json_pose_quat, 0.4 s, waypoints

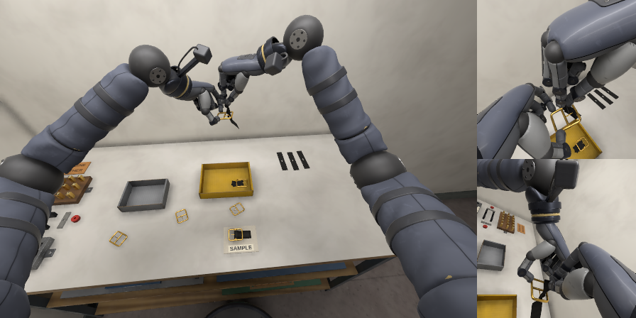R 588 33 374, 11 30 -95, 37 87 32, 0, tips 13 41 125, 16 52 126, 7 44 66, -10 42 59, -22 41 53. L 588 53 318, -9 -44 -89, -99 16 2, 21, tips 18 -22 107, 17 -70 108, 6 -45 63, -10 -43 56, -22 -42 51. Base. Head 0 46. Camera 131 -1 620, 69 0 -72, 0 -100 0
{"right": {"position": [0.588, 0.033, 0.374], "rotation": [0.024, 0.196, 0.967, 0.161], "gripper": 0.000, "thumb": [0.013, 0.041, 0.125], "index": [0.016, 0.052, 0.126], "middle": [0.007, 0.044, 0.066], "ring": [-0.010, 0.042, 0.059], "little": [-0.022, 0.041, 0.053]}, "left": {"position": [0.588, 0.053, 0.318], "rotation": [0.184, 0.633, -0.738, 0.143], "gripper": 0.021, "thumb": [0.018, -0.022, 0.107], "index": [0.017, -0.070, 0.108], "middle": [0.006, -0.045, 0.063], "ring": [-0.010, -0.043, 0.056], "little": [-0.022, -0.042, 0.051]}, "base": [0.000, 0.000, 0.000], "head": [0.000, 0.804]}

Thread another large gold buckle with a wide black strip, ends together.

{"right": {"position": [0.588, 0.036, 0.376], "rotation": [0.051, 0.274, 0.948, 0.153], "thumb": [0.015, 0.050, 0.122], "index": [0.018, 0.045, 0.124], "little": [-0.021, 0.041, 0.052]}, "left": {"position": [0.588, 0.053, 0.317], "gripper": 0.006, "thumb": [0.019, -0.030, 0.105], "index": [0.019, -0.060, 0.104], "middle": [0.006, -0.045, 0.064], "ring": [-0.011, -0.043, 0.057], "little": [-0.021, -0.041, 0.052]}}
